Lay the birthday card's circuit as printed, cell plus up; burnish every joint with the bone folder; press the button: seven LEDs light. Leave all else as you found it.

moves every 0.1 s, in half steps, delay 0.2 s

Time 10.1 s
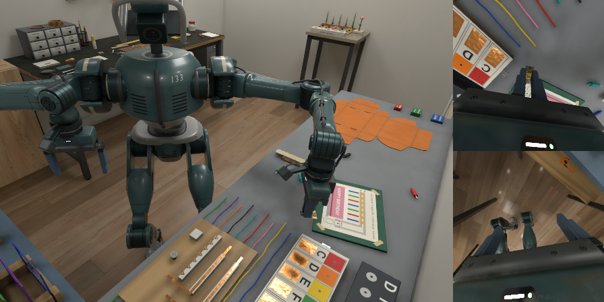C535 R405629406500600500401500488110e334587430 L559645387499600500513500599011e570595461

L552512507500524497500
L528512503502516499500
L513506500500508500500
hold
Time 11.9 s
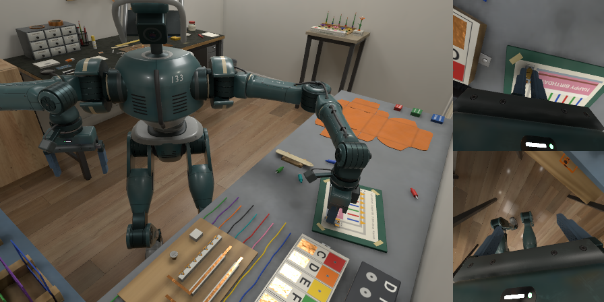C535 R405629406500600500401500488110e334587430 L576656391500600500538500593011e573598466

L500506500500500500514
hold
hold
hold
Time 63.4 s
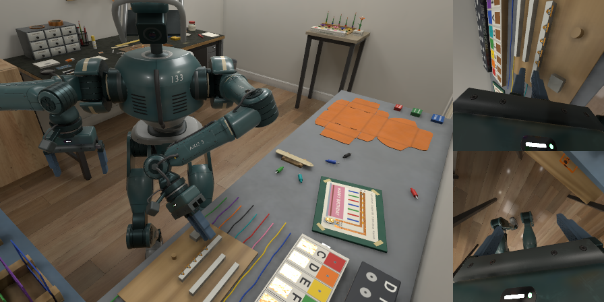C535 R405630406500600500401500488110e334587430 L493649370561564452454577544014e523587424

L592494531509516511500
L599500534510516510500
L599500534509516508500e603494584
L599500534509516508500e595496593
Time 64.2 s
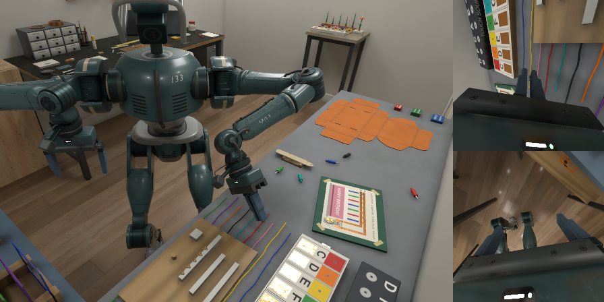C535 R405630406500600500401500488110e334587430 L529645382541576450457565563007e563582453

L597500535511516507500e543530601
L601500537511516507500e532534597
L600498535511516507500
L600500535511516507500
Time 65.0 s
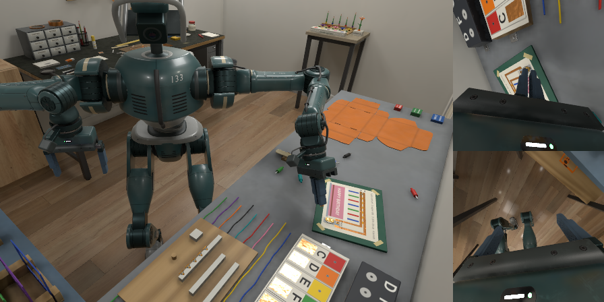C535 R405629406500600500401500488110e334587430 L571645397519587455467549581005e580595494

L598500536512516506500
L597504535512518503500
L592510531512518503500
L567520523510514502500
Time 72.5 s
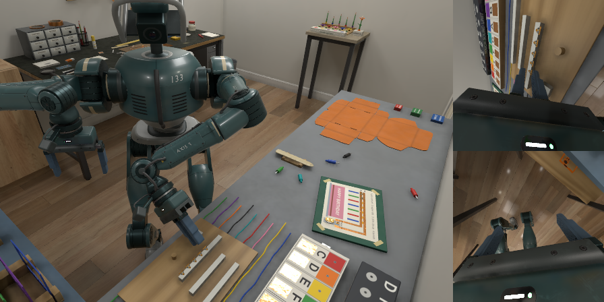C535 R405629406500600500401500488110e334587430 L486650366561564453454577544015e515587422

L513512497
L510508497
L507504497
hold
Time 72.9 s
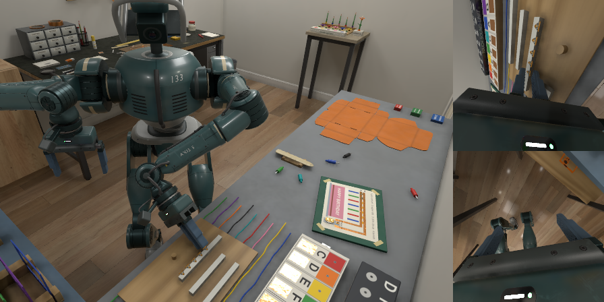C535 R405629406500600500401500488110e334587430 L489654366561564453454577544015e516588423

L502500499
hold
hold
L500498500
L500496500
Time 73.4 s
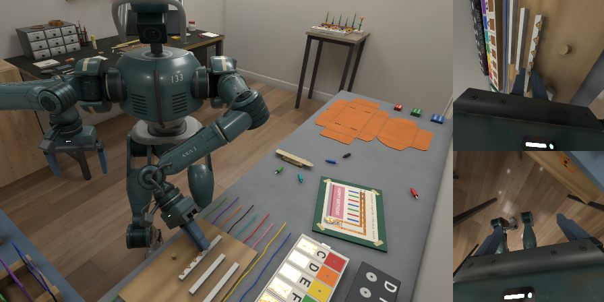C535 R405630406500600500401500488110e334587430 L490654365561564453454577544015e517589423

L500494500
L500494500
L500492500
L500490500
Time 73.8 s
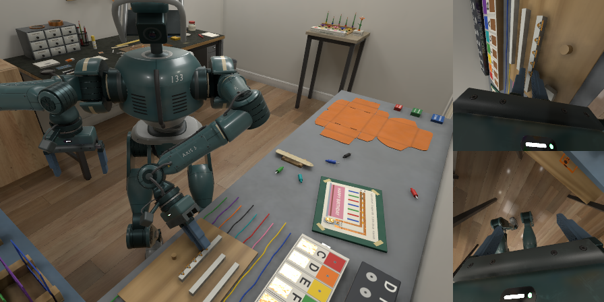C535 R405630406500600500401500488110e334587430 L490653365561564453454577544015e517588423

L500478500
L504470502501502502497
L525468508503506503500
L552474517505510506500
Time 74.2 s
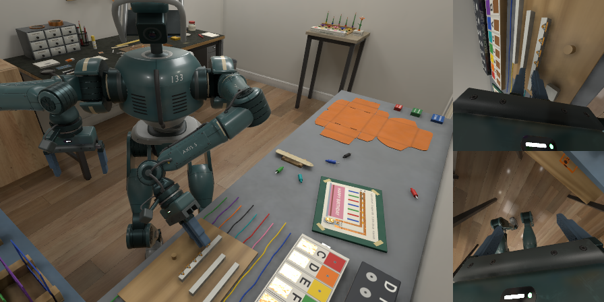C535 R405630406500600500401500488110e334587430 L490650365561564453453577544015e517587423

L577486526508514509497e594472540
L592494529508516509500e608476555
L597498532509518508500e612486566
L599500534510516510500e610494576
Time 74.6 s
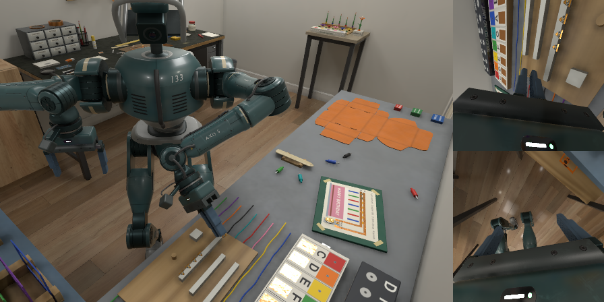C535 R405630406500600500401500488110e334587430 L502645370553569451454572551007e531581428

L602500534510516510500e606500587
L600500532509516508500e594506591
L599500534509516508503e582510596
L600500535510516510503
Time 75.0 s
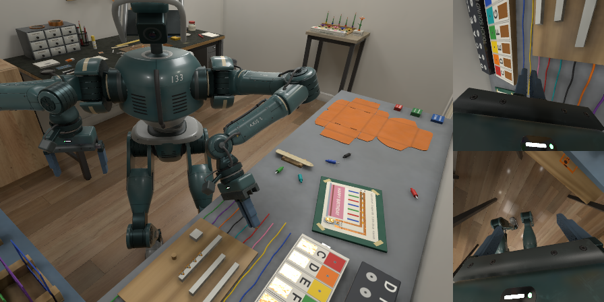C535 R405629406500600500401500488110e334587430 L523645377542575450456565562007e554580444

L600500535510516510497
L602500534511516507500
L602500534511516507500
L600500532511518507500
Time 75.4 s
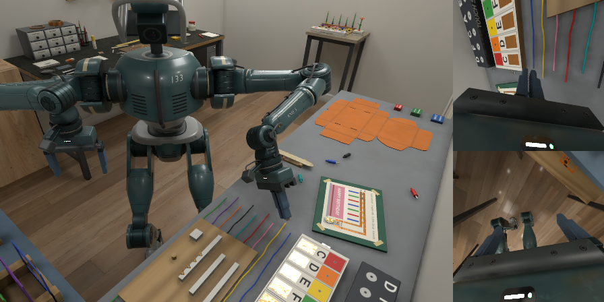C535 R405629406500600500401500488110e334587430 L544645384531582451460558571005e571583466

L600500532511518507500
L600500532511516507500
L600500535512516506500
L600498535512518506500
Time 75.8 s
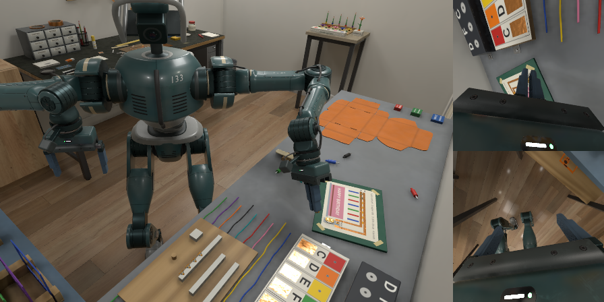C535 R405629406500600500401500488110e334587430 L566645391520587454467550580005e578591485

L599498534512518506500
L600500532511516504500
L597504532512516503500
L592508531512518503500
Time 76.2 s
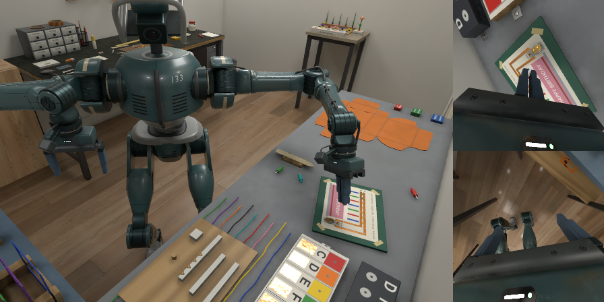C535 R405629406500600500401500488110e334587430 L587645398511591460475541588005e580596494

L570520523511516504500
L544532516510512502500
L520534509507508499500
L505530506506504501500
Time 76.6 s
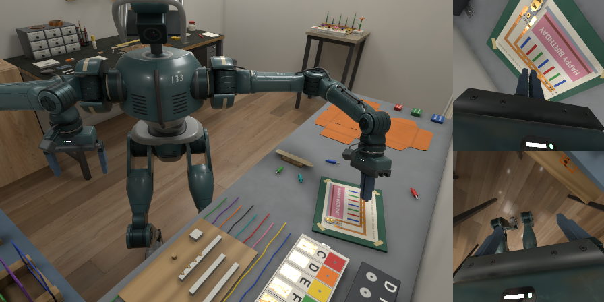C535 R405629406500600500401500488110e334587430 L604648404503594467484533593005e580596494

L498524504508500501500
L497518505513500500500
L496512508518500501500e494482474
L497508512522500502500e496484463
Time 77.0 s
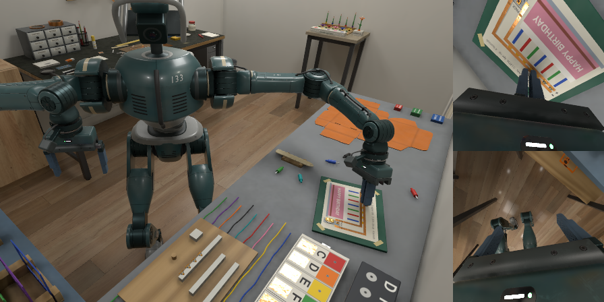C535 R405629406500600500401500488110e334587430 L605654405502596473486527595005e579596491

L497502512524500504500e492486465
L495502517521500504500
L496500511517500502500
L498500510512500503500
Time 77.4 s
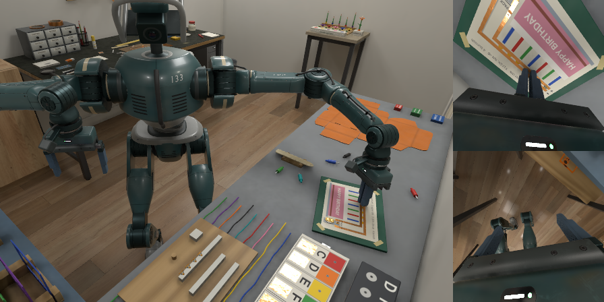C535 R405630406500600500401500488110e334587430 L605656408500599489486511598005e578593484

L498500504507500502500
hold
L500500500
hold
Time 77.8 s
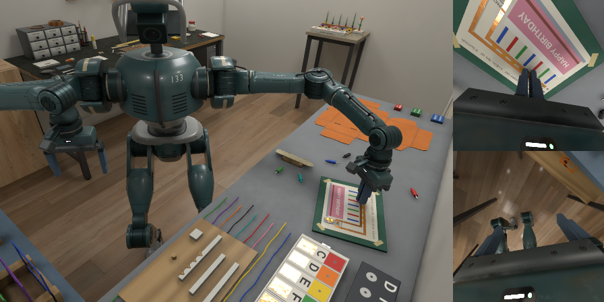C535 R405629406500600500401500488110e334587430 L604656409499600496486504599005e578592481

hold
hold
hold
L500502503504500499500
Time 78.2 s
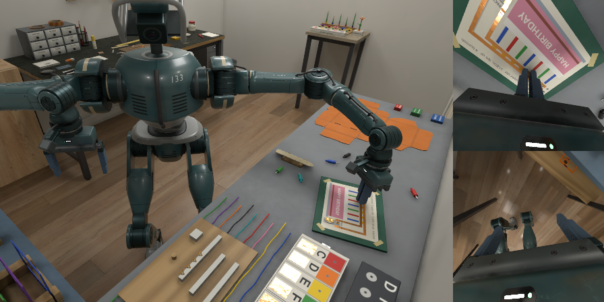C535 R405629406500600500401500488110e334587430 L604656409499600496486504599005e577592481

L501504507508500501500
L499506506
L499506506
L498504504
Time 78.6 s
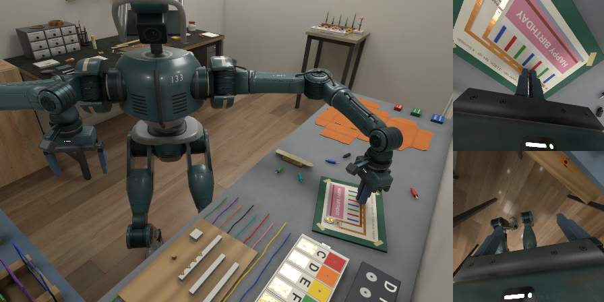C535 R405630406500600500401500488110e334587430 L604656410498600500486500599005e577592479

L500504503e503510503
hold
L501504502
L500502500
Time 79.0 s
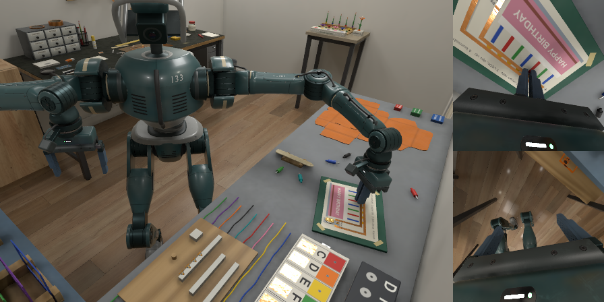C535 R405630406500600500401500488110e334587430 L604657411498600500486500599005e577593480

hold
L500506500
hold
hold
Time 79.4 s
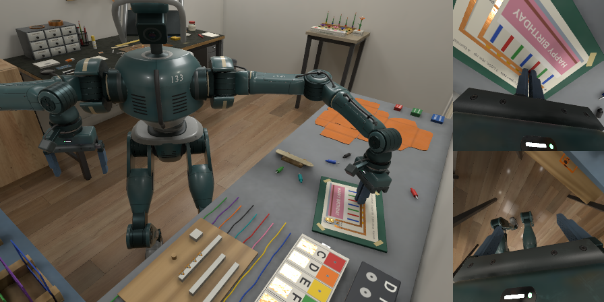C535 R405629406500600500401500488110e334587430 L604658411498600500486500599005e577594480

hold
hold
hold
hold
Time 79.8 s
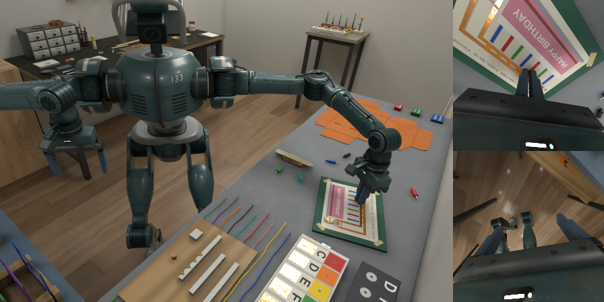C535 R405630406500600500401500488110e334587430 L604658411499600500486500599005e577594480

L500490500500498500510
L497474500497496500500
L481450492490492498500
L459440484483488495500
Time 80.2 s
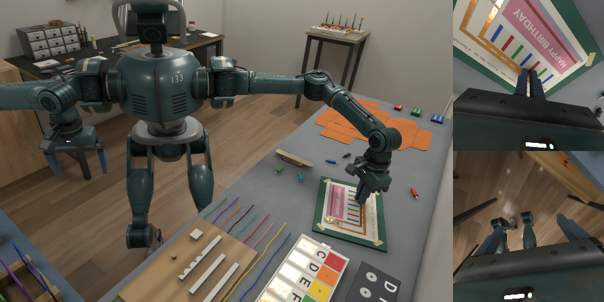C535 R405630406500600500401500488110e334587430 L604656411499600499485500599012e578594480

L431452471479484493500
L410474464479484493500
L398490459482484494500
L399498458484484493500
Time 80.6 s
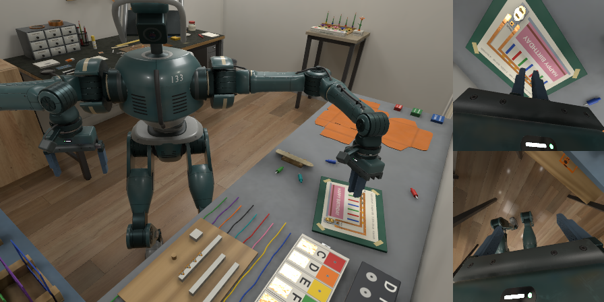C535 R405629406500600500401500488110e334587430 L593646407503599487476513596015e579593487

L397502457484484493500e496486483
L398502459484486493500e494484474
L401500459484486493500e491482463
L401500459484484493500e487480452
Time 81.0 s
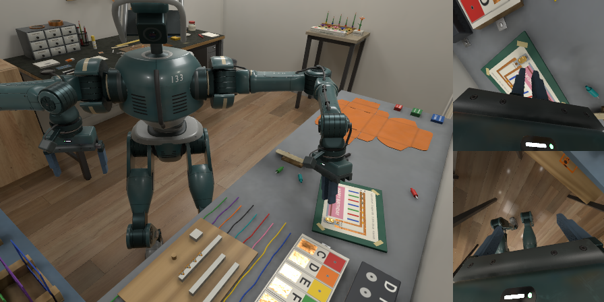C535 R405629406500600500401500488110e334587430 L572645398511596475467527590015e578592486

L398500459483484491500e479478435
L398502459484486490500e472474427
L399502458485486491500e465472421
L401500459485484491500
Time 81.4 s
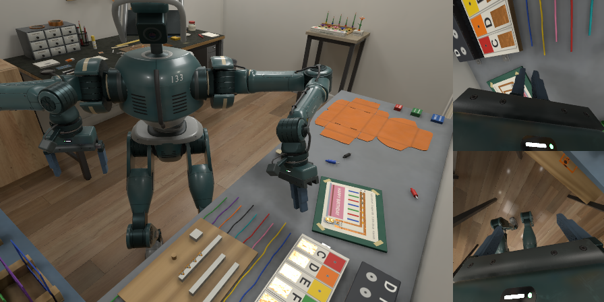C535 R405629406500600500401500488110e334587430 L550645389521591465460540582015e575588475

L401500459484484490500
L399502460484484490500
L401500459486484488500e419482406
L402500461486486488500
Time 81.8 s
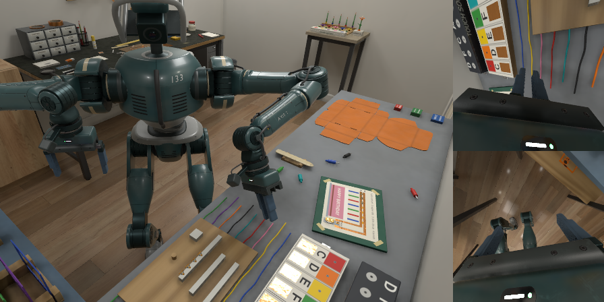C535 R405629406500600500401500488110e334587430 L529645381532585458455552572015e566583457

L401500459486486488500
L401502459486484488500
L402502461487484487500e383506430
L403502462487486487500e378510441
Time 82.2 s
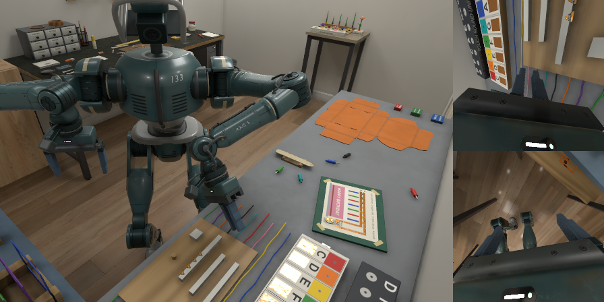C535 R405629406500600500401500488110e334587430 L508645372544577454452563561015e547581438

L411508466487486487500e383518453
L425516470488488489500
L451522480492490491500
L474522490494494492500
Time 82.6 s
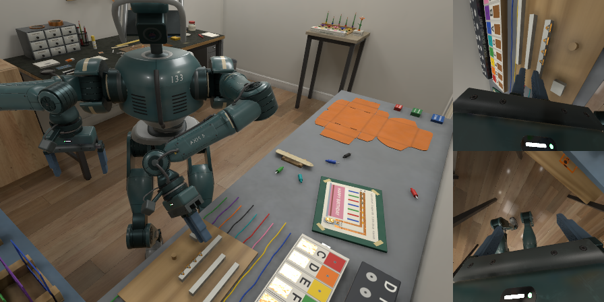C535 R405629406500600500401500488110e334587430 L488647364556568453453573549015e522583425

L491514495
hold
hold
hold
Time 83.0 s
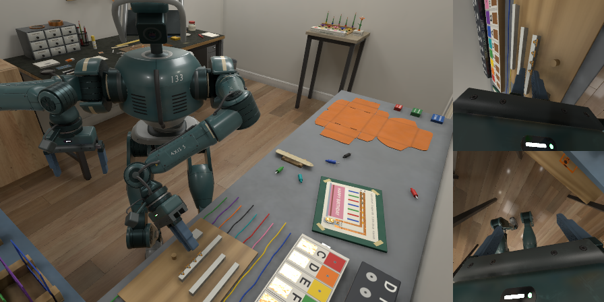C535 R405630406500600500401500488110e334587430 L483650362561564453454577545015e510588422

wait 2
L500500500500498500500
hold
L498500501
hold
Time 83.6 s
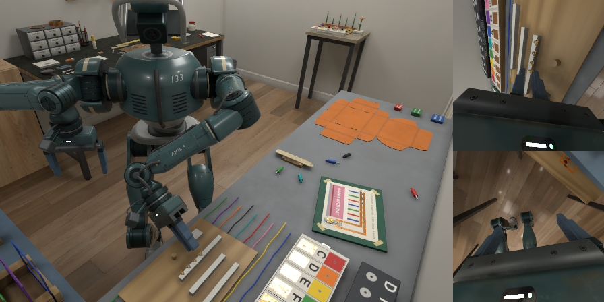C535 R405629406500600500401500488110e334587430 L483650362561564453454577544015e511588422

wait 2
L506510501
L512518498500502500500
L514520499
L513512497
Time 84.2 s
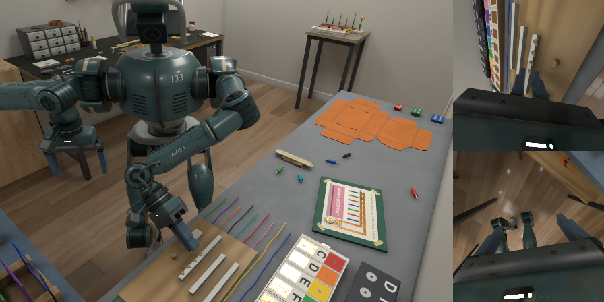C535 R405629406500600500401500488110e334587430 L484652362561564453454577544015e511589422

L509508495
L506504495
hold
hold
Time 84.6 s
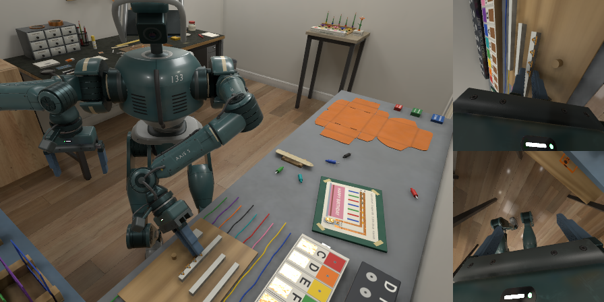C535 R405629406500600500401500488110e334587430 L486654361561564453454577545015e512590422

hold
L500498500
L500496500
L500494500
L500494500
L500492500
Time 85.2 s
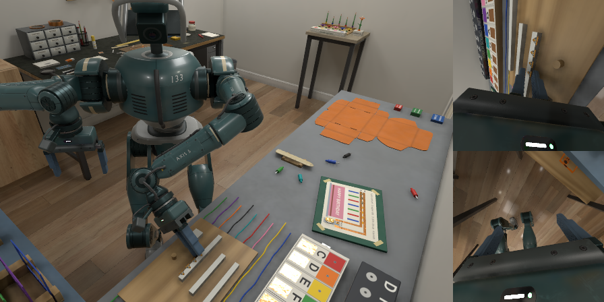C535 R405629406500600500401500488110e334587430 L487654361561564453454577545015e513590422

L500490500
L500478500
L504468502500500500497
L526468507503506503500
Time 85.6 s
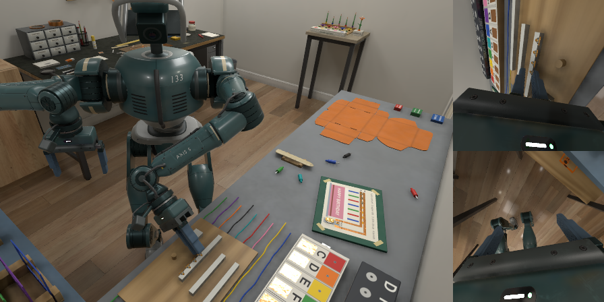C535 R405629406500600500401500488110e334587430 L487652361561564453454577545015e513589422

L554476516505512506497e573466524
L581486525508514509500e601468537
L593496530509516511497e613478548
L600500532509516511500e617486560
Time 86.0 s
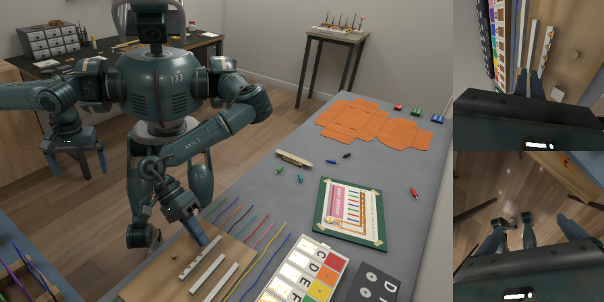C535 R405630406500600500401500488110e334587430 L492646363557566451454575548008e521584425

L600500532508516509507e613490571
L600500532509516508500e603496577
L602500534510516510500e596502585
L603500533510516510500e588508591
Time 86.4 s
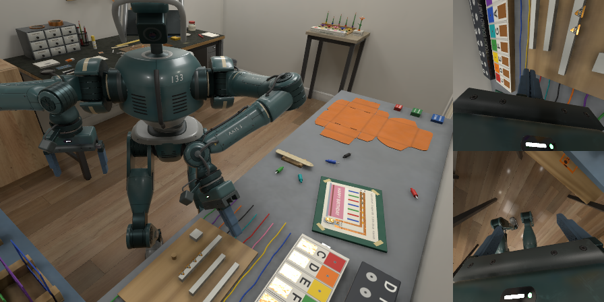C535 R405630406500600500401500488110e334587430 L512645370546573449455568558005e545580437

L603500533511516507500
L600500532511516507500
L600498532511516507500
L600500532511516507500
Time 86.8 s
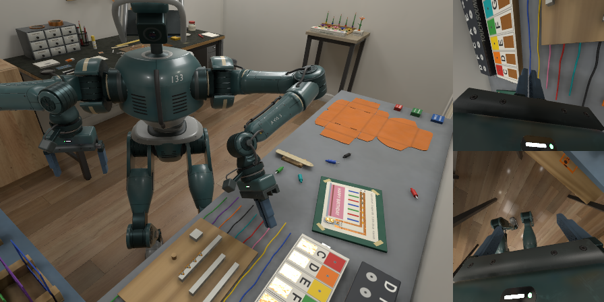C535 R405629406500600500401500488110e334587430 L534645377535579450459561568005e564582456

L603500533511516507500
L602500534512516508500e528520580
L602498534511516507500
L600498532511518507500
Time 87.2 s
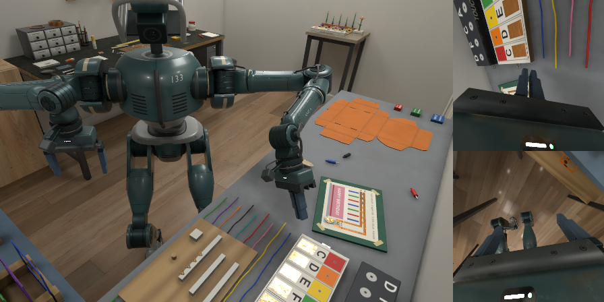C535 R405630406500600500401500488110e334587430 L555646384525585453464553577005e575588475

L603500533512518506500
L603500533512516506500
L600500532512516506500
L597504532511518504500
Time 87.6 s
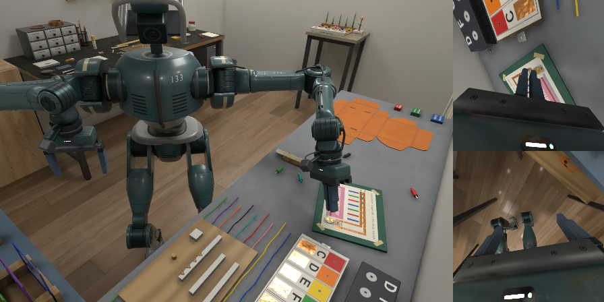C535 R405629406500600500401500488110e334587430 L577645391514590458472545585005e579592488

L595508532512518503500
L573520524511514501500
L545532515510512502500e498496481
L519534508507508502500e497494484
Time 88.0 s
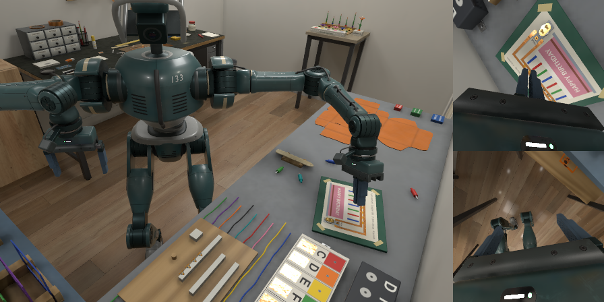C535 R405629406500600500401500488110e334587430 L598646397506593465481536591005e579594490

L507530505506504501500
L499522506507502499500
L498518507513500500500
L496514511520500502500
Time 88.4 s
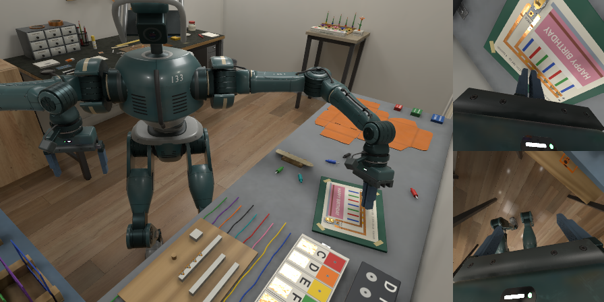C535 R405630406500600500401500488110e334587430 L604653400502595470486530594005e579594487

L494508512524500504500e494500464
L496504514524500504500e492500465
L496502514521500504500
L496500511517500502500
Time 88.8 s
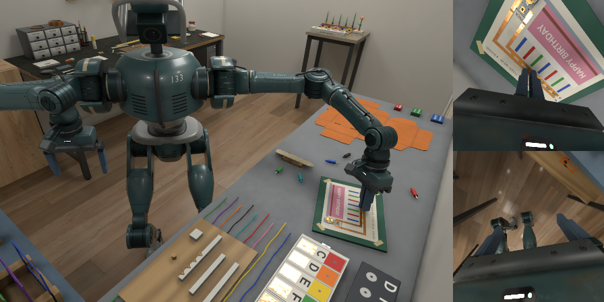C535 R405629406500600500401500488110e334587430 L603656402501598482486518597005e578593482

L498500510514500502500
hold
hold
hold
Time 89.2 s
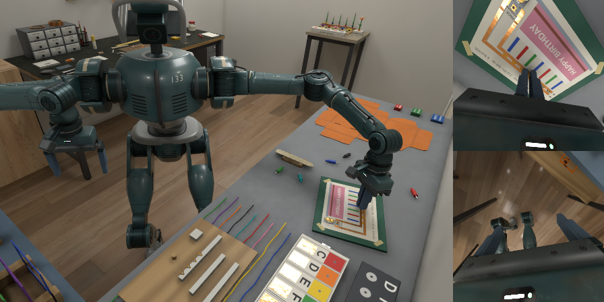C535 R405629406500600500401500488110e334587430 L602656404499600495486504599005e576592476

L500500500
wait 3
L500486500500498500510
L496468498497496500500
L477454493490492498500
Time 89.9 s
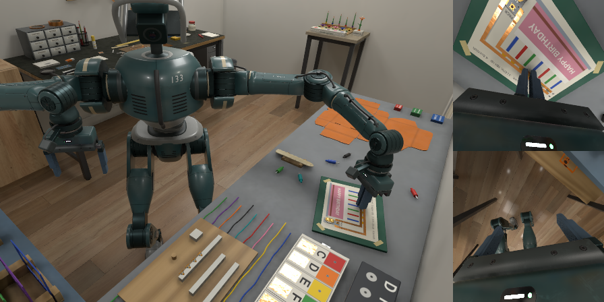C535 R405629406500600500401500488110e334587430 L602656405499600496486503599005e576592476

L455454485485488494500
L429466475482486494500
L410482467482484494500
L402494464482484494500e501492507
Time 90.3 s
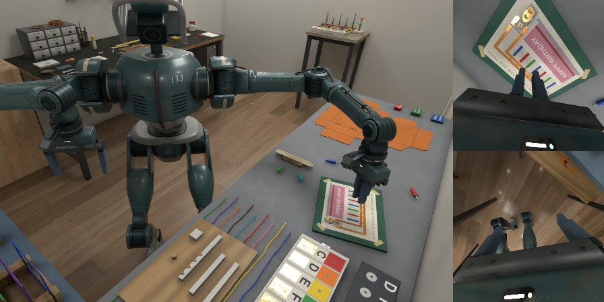C535 R405629406500600500401500488110e334587430 L596647402502599488479512597015e577591481

L399498463482484494500
L400500465484486493500
L400502465484486493500
L400500465484484493500
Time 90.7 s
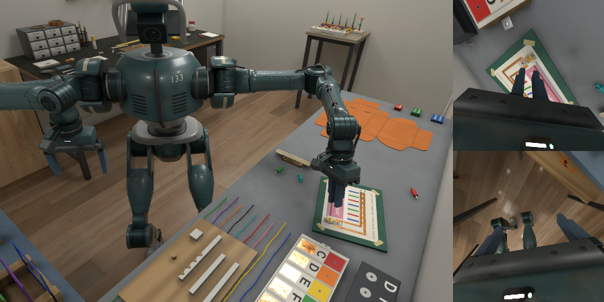C535 R405629406500600500401500488110e334587430 L575645395509597476469526592015e578590483

L400500465484484493500e482474453
L400500465485484491500
L403500465485484491500
L401502466485484491500
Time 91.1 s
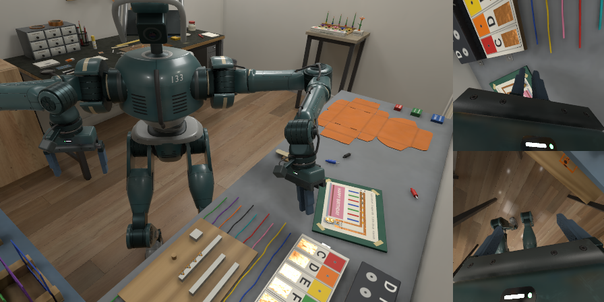C535 R405629406500600500401500488110e334587430 L554645387519592466462539584015e575587475

L401502466484486490500
L400500465484486490500e441480414
L403500465487484490500e429480411
L402500464487484490500e416482411
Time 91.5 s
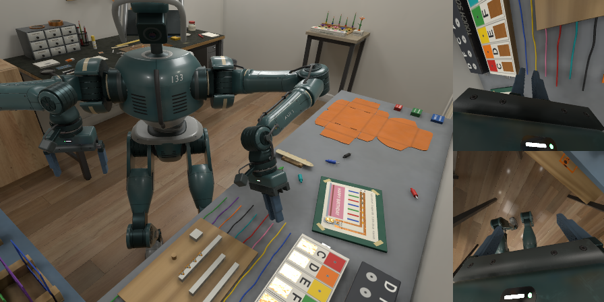C535 R405630406500600500401500488110e334587430 L533645380529586458457551575015e567582459

L402502464486484488500
L403500465486484488500
L401500466486484488500
L404502467487486487500e388506436
